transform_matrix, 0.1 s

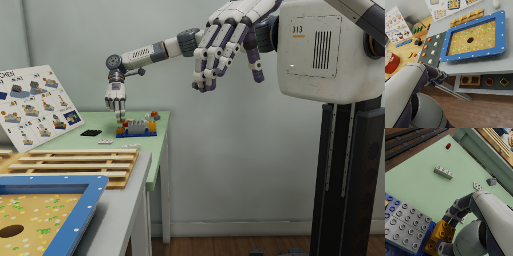R 409 -655 834, 0 1 -100, 48 88 1, 26, tips 16 26 124, 23 67 125, 6 66 125, -10 41 56, -22 42 51. L 593 199 1085, 0 0 -100, -100 0 0, 96, tips 15 12 123, 21 -106 124, 4 -106 125, -13 -107 122, -28 -104 102. Base. Camera 941 592 1150, -55 -79 -26, -82 58 -1
right matrix: -0.876 0.482 -0.002 0.409 0.482 0.876 0.011 -0.655 0.007 0.009 -1.000 0.834; gripper: 0.026; thumb: 0.016 0.026 0.124; index: 0.023 0.067 0.125; middle: 0.006 0.066 0.125; ring: -0.010 0.041 0.056; little: -0.022 0.042 0.051
left matrix: 0.000 -1.000 -0.001 0.593 -1.000 0.000 0.000 0.199 0.000 0.001 -1.000 1.085; gripper: 0.096; thumb: 0.015 0.012 0.123; index: 0.021 -0.106 0.124; middle: 0.004 -0.106 0.125; ring: -0.013 -0.107 0.122; little: -0.028 -0.104 0.102
base: 0.000 0.000 0.000

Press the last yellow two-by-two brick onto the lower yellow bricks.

right matrix: -0.890 0.455 -0.009 0.411 0.455 0.890 0.003 -0.666 0.009 -0.002 -1.000 0.817; gripper: 0.012; thumb: 0.017 0.047 0.118; index: 0.023 0.058 0.123; middle: 0.006 0.056 0.121; ring: -0.010 0.043 0.055; little: -0.021 0.041 0.052
left matrix: 0.000 -1.000 -0.001 0.592 -1.000 0.000 -0.001 0.199 0.001 0.001 -1.000 1.085
